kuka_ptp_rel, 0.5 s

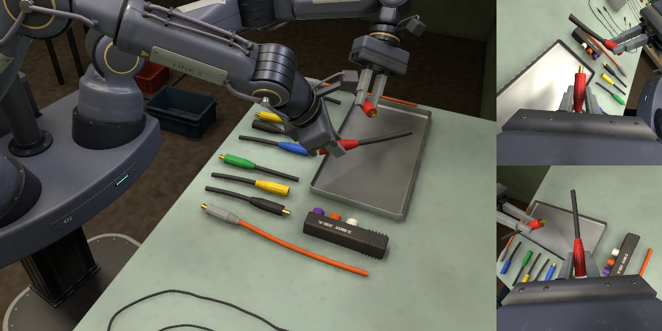R joints -51 63 -25 63 35 36 -22, 561 253 150, 31 55 -78, 65 -72 -24, 20. L joints 60 66 90 49 -48 99 -48, 548 423 144, 14 -67 -73, -72 -58 39, 21. Torso joints 479. Camera 776 -342 640, -42 62 -66, 82 57 1

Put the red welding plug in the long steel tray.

R: PTP_REL {A1 -2.08, A2 14.47, A3 -6.06, A4 -24.03, A5 -9.05, A6 15.31, A7 4.98}
R: GRIP(0.0)
L: PTP_REL {A1 -0.41, A2 1.84, A3 -3.01, A4 -2.25, A5 -12.02, A6 -9.08, A7 -18.51}
L: GRIP(0.2)
SET_torso({t1 -1.0})
